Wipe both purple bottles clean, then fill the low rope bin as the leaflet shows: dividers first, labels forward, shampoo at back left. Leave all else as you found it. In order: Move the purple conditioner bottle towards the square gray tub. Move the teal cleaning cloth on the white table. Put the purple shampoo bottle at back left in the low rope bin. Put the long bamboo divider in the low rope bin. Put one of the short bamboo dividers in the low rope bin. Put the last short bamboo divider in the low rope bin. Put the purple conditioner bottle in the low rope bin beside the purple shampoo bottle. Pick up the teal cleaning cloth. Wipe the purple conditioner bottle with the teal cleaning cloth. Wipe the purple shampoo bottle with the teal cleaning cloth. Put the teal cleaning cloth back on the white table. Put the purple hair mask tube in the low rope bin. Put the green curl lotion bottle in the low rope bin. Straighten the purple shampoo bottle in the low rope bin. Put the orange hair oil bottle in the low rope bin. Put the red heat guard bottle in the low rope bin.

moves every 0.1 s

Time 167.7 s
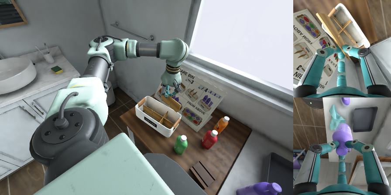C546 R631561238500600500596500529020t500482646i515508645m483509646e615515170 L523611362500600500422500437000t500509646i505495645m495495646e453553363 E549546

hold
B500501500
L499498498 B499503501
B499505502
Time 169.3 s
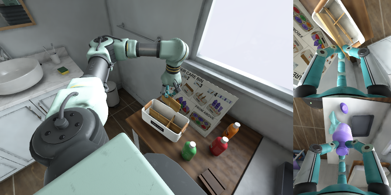C546 R631561238500600500596500529020t500482646i515508645m483509646e614515171 L522610362499600501422500437000t500509646i505495645m495495646e452554364 E549546

B503533514
B503543517
L493501506499500499500 B503550520
B503555523
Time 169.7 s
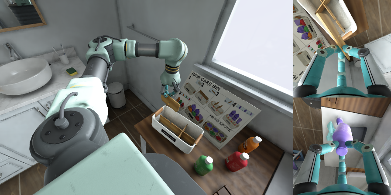C546 R630561239500600500596500529020t500482646i515508645m483509646e615515168 L522611362500600500422500437000t500509646i505495645m495495646e454554361 E549546

B504558524
B504559524
B503557523
B503552522
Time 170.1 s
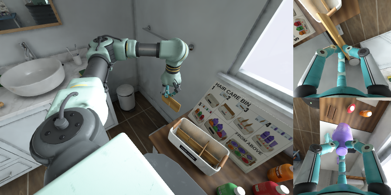C546 R631561238500600500596500529020t500482646i515508645m483509646e616515166 L523611361500600500422500437000t500509646i505495645m495495646e455553360 E549546

B503545519
B503537515
B502527511
B501516507
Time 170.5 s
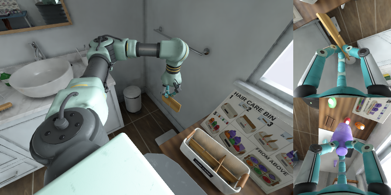C546 R631560237501600500596500529020t500482646i515508645m483509646e616515166 L523611360500600500422500437000t500509646i505495645m495495646e455553360 E549546

hold
L502497495
hold
hold
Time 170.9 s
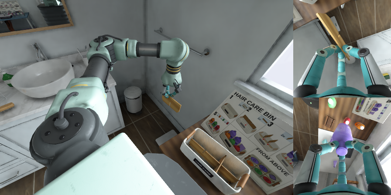C546 R631561238500600500596500529020t500482646i515508645m483509646e614516170 L523610362500600501422500437000t500509646i505495645m495495646e452553364 E549546

hold
hold
hold
hold
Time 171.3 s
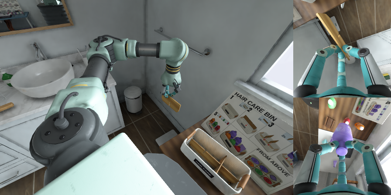C546 R631560238500600500596500529020t500482646i515508645m483509646e615515170 L523611361500600500422500437000t500509646i505495645m495495646e452553363 E549546

hold
hold
hold
hold
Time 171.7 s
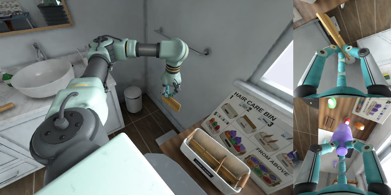C546 R631561238500600500596500529020t500482646i515508645m483509646e614515170 L523611362500600500422500437000t500509646i505495645m495495646e452554363 E549546

E499500
E487500
E462500
E430500
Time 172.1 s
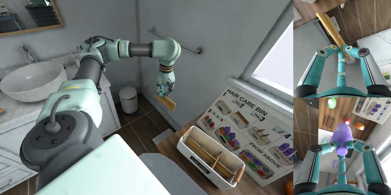C546 R629561249500600500593500537020t500482646i515508645m483509646e619515180 L511611363500600500428500431000t500509646i505495645m495495646e441553359 E544546

E398500
Li473518475 E372500
Li474518475m527518474 E355500
Lm526518474 E349500
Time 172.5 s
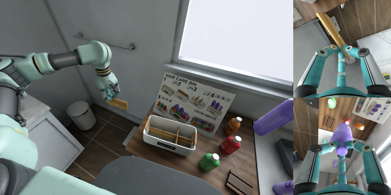C546 R599561316500600500560500580020t500482646i515508645m483509646e626515251 L439611352500600500474500403000t500509646i505495645m495495646e381553312 E513546

Li475518475 E354500
Lm525518474 E370500
Li476518476 E397500
Li477518476m524518475 E431500
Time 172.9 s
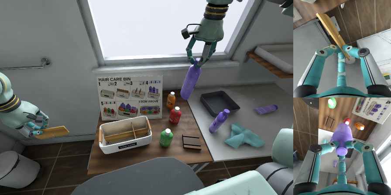C546 R540561357500600500511500599020t500482646i515508645m483509646e596515316 L384611306500600500528500404000t500509646i505495644m495495645e355553241 E482546

Lm523518475
Li478518476
Lm522518475
Li479518477m522518476
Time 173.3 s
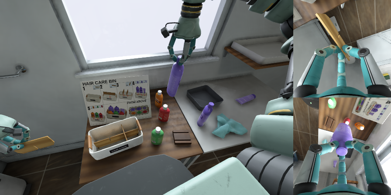C546 R529561360500600500502500600020t500482646i515508645m483509646e588515324 L378611296500600500536500407000t500508646i505494643m495495644e354553229 E477546

Ri469485477m535481473 Li480518477m521518476
hold
Li481518478m520519477
L510501504500507500500t500476484i479518479m521519478
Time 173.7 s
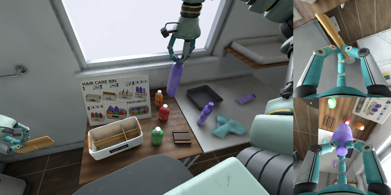C546 R529561360500600500502500600020t500482646i515508645m483509646e588515324 L378611296500600500536500407000t500508645i505494642m495494643e354553229 E477546

L526507513500518500500i478518479m523519478
L542512522500529500500i477518479
L549514527500534500500m524519478
L551514528500535500500i476519479m525519477
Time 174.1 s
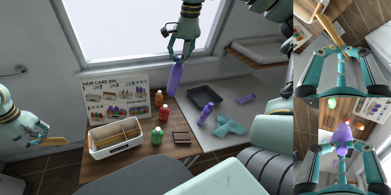C546 R529561360500600500502500600020t500482646i515508645m483509646e588515324 L392615304499600500502500400000t500508645i505494643m495494644e358556240 E477546

L551514527499535500500i475519479m526519477
L550513526500535500500
L550513526500535499500i475519478
L550514527500535499500i474518477m527519476e531523545
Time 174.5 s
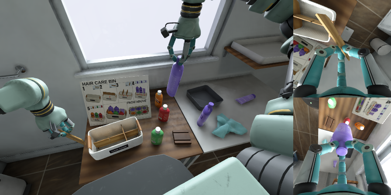C546 R529561360500600500502500600020t500482646i515508645m483509646e588515324 L410621314499600499459499409000t500508646i505494644m495494644e365562257 E477546

L550514527500535499500e535523545
L550514527500535500500e538523543
L549514527500534500500e540522540
L549514526500534499500i473518477m528519476e542522537
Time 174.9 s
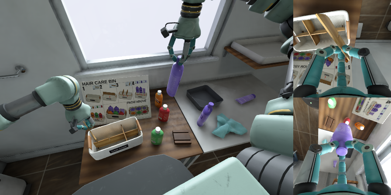C546 R529561360500600500502500600020t500482646i515508645m483509646e588515324 L428626324499600498424498435000t500508646i505494644m495494645e378569272 E477546

L549514526500535499500e545524534
L540511521500529499500m528519475
L524506511t500475483i473518476
L508501503501506500500
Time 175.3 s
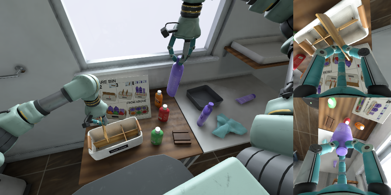C546 R529561360500600500502500600020t500482646i515508645m483509646e588515323 L440630331499600498408498461000t500508646i505495644m495495645e391575282 E477546

hold
hold
hold
hold
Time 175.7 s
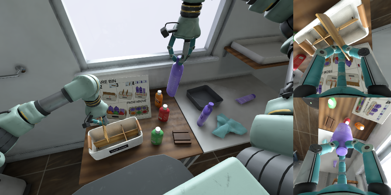C546 R529560360500600500502500600020t500482646i515508645m483509646e588515324 L440630331499600498408499461000t500508646i505495644m495495645e391576282 E477546

hold
L499509500500502499500
L498521500501503498500
L498531499501503498500
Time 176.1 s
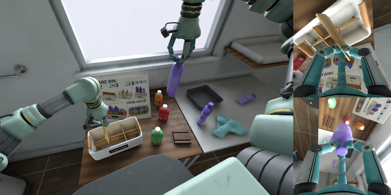C546 R529561360500600500502500600020t500482646i515508645m483509646e588515324 L440635332500600499407500463000t500508646i505495644m495495645e391579281 E477546

L498534499
L499530499
L501525498
L500521498
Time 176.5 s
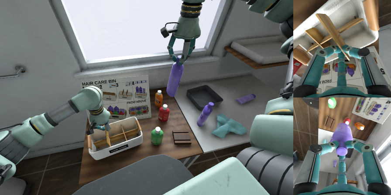C546 R529561360500600500502500600020t500482646i515508645m483509646e588515324 L440646332501600499407500464000t500508646i505495644m495495645e393587279 E477546

L500521498
L499520499
L500520498e509518496
L500519498
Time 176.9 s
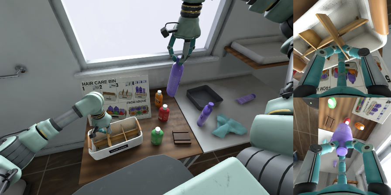C546 R529561360500600500502500600020t500482646i515508645m483509646e588515324 L440654332501600499407500464000t500508646i505495644m495495645e395593277 E477546

L500519498
L500517498
L500515498
L500509498
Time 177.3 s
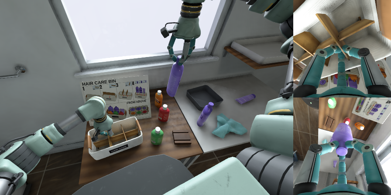C546 R529561360500600500502500600020t500482646i515508645m483509646e588515324 L440660332501600499407500464000t500508646i505495644m495495645e397598276 E477546

hold
L499500498
hold
hold
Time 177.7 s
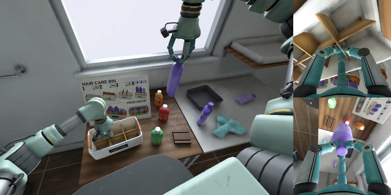C546 R529561360500600500502500600020t500482646i515508645m483509646e588515324 L440661332501600499407500464000t500508646i505495644m495495645e398598275 E477546

hold
hold
hold
L499498498
hold
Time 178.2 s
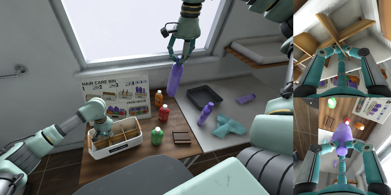C546 R529561360500600500502500600020t500482646i515508645m483509646e588515324 L440661332501600499407500464000t500508646i505495644m495495645e397598275 E477546

hold
hold
Lt500487493i485510490m516510489
Lt500499500i499500500m501500500
Lt500501500i501499500m499499500
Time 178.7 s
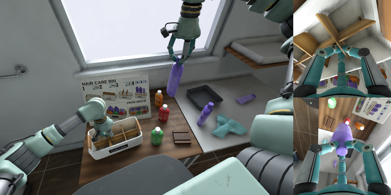C546 R529561360500600500502500600020t500482646i515508645m483509646e588515324 L440661332501600499407500464001t500510647i506494645m494494646e397598275 E477546

Lt500502499i502499499m498499499
Lt500503499i503499499m497499499
Lt500504499i504499500m494498500
Lt500504500i505499501m493498501
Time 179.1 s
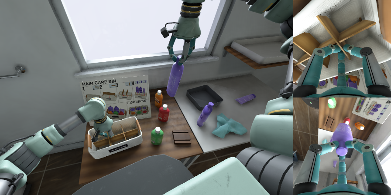C546 R529561360500600500502500600020t500482646i515508645m483509646e588515324 L440661332501600499407500464008t500513646i509492645m492493645e397598275 E477546

Li506499502m492498501
Li506499502m492499501
Li507499503m492499502
Li509499503m492499502
hold
Ri468485476m534480473 Li511499504m492499502
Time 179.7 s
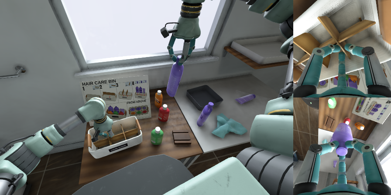C546 R528561360500600500502500600020t500482646i515508645m483509646e588515324 L440661332501600500407501464013t500516646i510492645m487492646e397598275 E477546

Li511499504
Li512499504
Li513499504m492499502
R489502495500504500500 Li514499504
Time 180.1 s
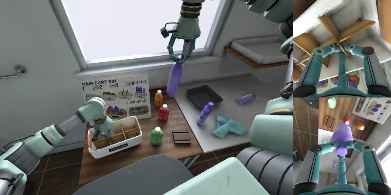C546 R528561360500600500502500600020t500482646i515508645m483509646e588515324 L440661332501600500407501464014t500516646i510492645m487492646e397598275 E477546

R470509489500510499500 Li515499504
R453516484499515499500 L499493498i515498505
R443519482499518499500 L498479498i516498505m492499503
R442520481499519500500 L498465499m493500502
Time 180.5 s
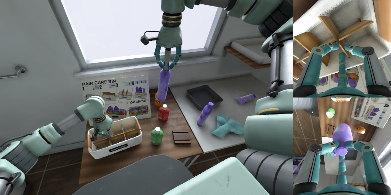C546 R512567355502600499520501598020t500482646i515508645m483509646e578516329 L439657332501600500407501464022t500516646i519492648m482491648e396597275 E477546

R443520481499520500500 L499457499
R445520480499520500500 L503460493i497500499m502500499
R445520480499520500500 L507468482i490500497m506500498
R444519480499519500500 L512479469i490501497
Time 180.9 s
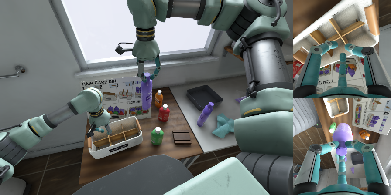C546 R493575349502600497544502590020t500482646i515508645m483509646e563520336 L441644328501600500407501464022t500516646i519491648m483491647e392588278 E477546

R443519481499519499500 L517488456i494501498m504501499e489497493
R443520481499519499500 L520495448
R443520481500519499500 L521498445
R444520481500519500500 L522499445
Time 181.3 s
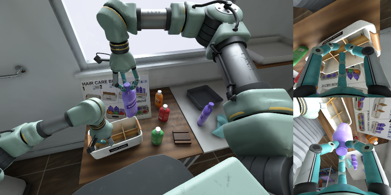C546 R472583343503600496563502577020t500482646i515508645m483509646e544525340 L449642311501600500407501464017t500516646i515492647m485492646e389586275 E477546

R444520481500519500500 L523498445e498502497
R445520482499520500500 L519498455
R445520482499520500500 L512498473
R445520482499519500500 L505499489
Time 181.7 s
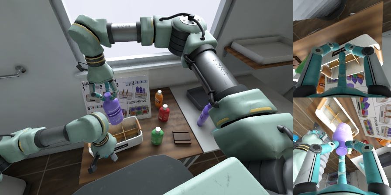C546 R452591337502600494580502559020t500482646i515508645m483509646e524531340 L454642297501600500407501464017t500516646i515492647m486492646e388587275 E477546

R445520482499519500500
R445520482499519499500
R445520481500519499500e445525479
R456516484500515500500e455522481
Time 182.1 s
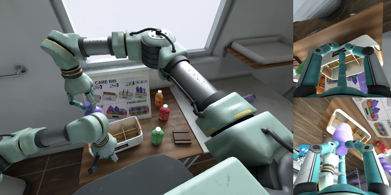C546 R432599330502600492592501539020t500482646i515508645m483509646e504538334 L455642297501600499407501464017t500516646i515492647m486492646e389587275 E477546

R475508490500509501500e474513488
hold
R502498499
hold
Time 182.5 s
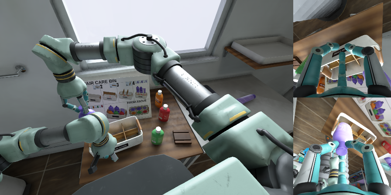C546 R428600329501600492594502534020t500482646i515508645m483509646e498541331 L455642297501600499407501464017t500516646i515492647m486492646e389586275 E477546

R502498499500500500500
R501498499
L500499499
hold
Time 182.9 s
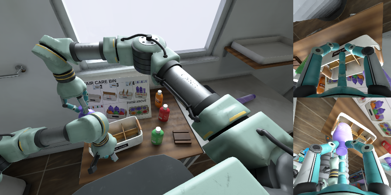C546 R428600329501600492594502534020t500482646i515508645m483509646e498541331 L455642297501600499407501464017t500516646i515492647m486492646e389586275 E477546

hold
hold
R504498500 L503499500
R505498500i469485476m535482473 L503499500
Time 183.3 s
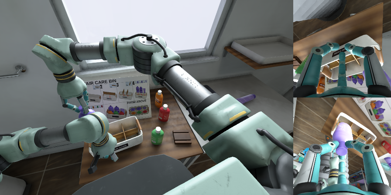C546 R428600329501600492594502534020t500482646i515508645m483509646e498541331 L455642297501600499407501464017t500516646i515492647m486492646e389586275 E477546

L503499500
hold
hold
hold
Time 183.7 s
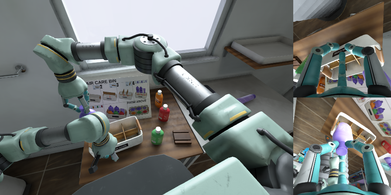C546 R429600329501600492594502534020t500482646i515508645m483510646e499541332 L455642297501600499407501464017t500516646i515492647m486492646e389586275 E477546

R501499499500501500500
R502508500500504503500
R503519502500507505500
R503531502501506505500
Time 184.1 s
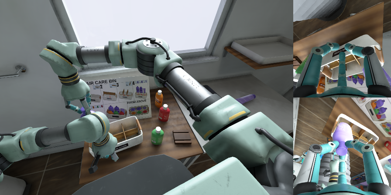C546 R429605330497600492596505529020t500482646i515508645m483510646e501544333 L455642298501600499407501464017t500516646i515492647m486492646e389586275 E477546

R503539501m534480473
R502543499
R501544499
R501540499500500500500
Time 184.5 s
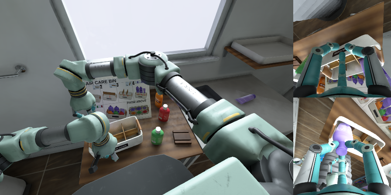C546 R429621330496600493596506527020t500482646i515508645m483509646e502554334 L455642297501600499407501464017t500516646i515492647m486492646e389586275 E477546

R501536499
R502527498
R502519499
R502509499
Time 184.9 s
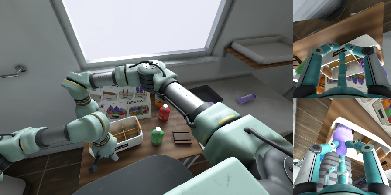C546 R429631330496600492596506527020t500482646i515508645m483509646e501562333 L455642297501600499407501464017t500516646i515492647m486492646e389586275 E477546

R501503499
hold
hold
hold
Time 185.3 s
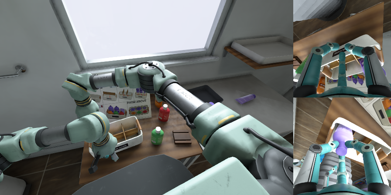C546 R429632330496600493596506527020t500482646i515508645m483509646e501563333 L455642298501600499407501464017t500516646i515492647m486492646e389586275 E477546

hold
R502499499t500518491i475489484m527485482 L506498488
Rt500506498i491496496m510494496 L511498477
Rt500499500i501500500m499500500 L514498468
Rt500498500i502501500m499501500 L513499469e505504502
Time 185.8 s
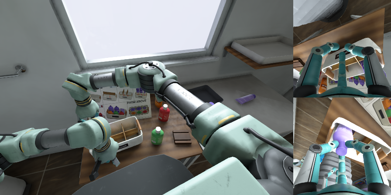C546 R429632330496600493596506527023t500481647i516508645m481510647e501563333 L458642291501600499407501464017t500516646i515492647m486492646e390586276 E477546

Rt500497500i502501500m498501500 L509499478
Rt500496499i503502499m497502499 L505499489
Rt500491499i508505500m493504499
Rt500493500i508505501m495504500
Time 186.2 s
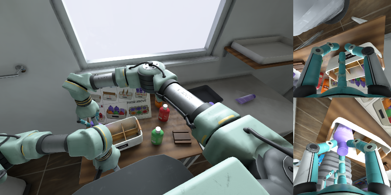C546 R429632330496600492596506527032t500476646i520511645m478512646e501563334 L460642286501600499407501464017t500516646i515492647m486492646e391587277 E477546

Ri505503501m497502500
hold
Ri500501501
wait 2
R501496499
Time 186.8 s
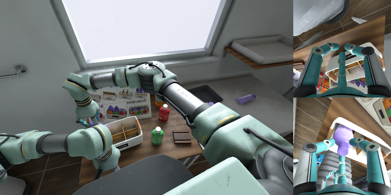C546 R429632330496600492596506527042t500471647i525515647m475514646e501563334 L460642286501600499407501464017t500516646i515492647m486492646e391587277 E477546

R502482500
R505467502
R517464505500504500500
R533471507500508500500e529488515
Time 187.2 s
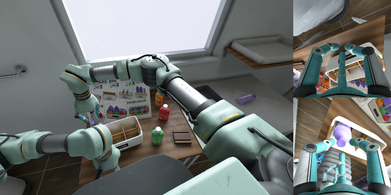C546 R432622332496600493597506525042t500471647i525515647m475514646e504557335 L460642286501600499407501464017t500516646i515492647m486492646e391587277 E477546

R549484509500511499500
R560492511500513499500
R565498512500514499500
R567499513500514499500
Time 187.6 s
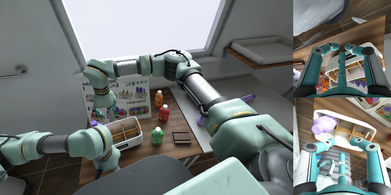C546 R452620336495600494599505509042t500471647i525515647m475514646e522557342 L460643286501600499407501464017t500516646i515492647m486492646e391588276 E477546

R566499512500514498500
R566499512500514498500
R565499511501515498500
R565499512501515498500
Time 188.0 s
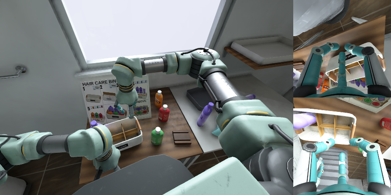C546 R476620341496600496600504491042t500471647i525515647m475514646e546556345 L460642286501600499407501464017t500516646i515492647m486492646e390588276 E477546

R565499512500514498500
R565499512500514498500
R565499511500514499500
R565498511501514499500
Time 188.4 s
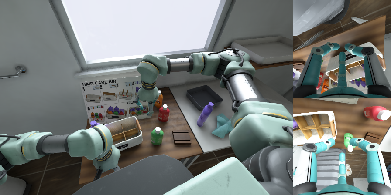C546 R499621346496600496596503474042t500471647i525515647m475514646e568556341 L460642286501600499407501464017t500516646i515492647m486492646e390588276 E477546

R565498512501514498500
R564499512501514498500
R564499512500514498500
R564499511500514498500
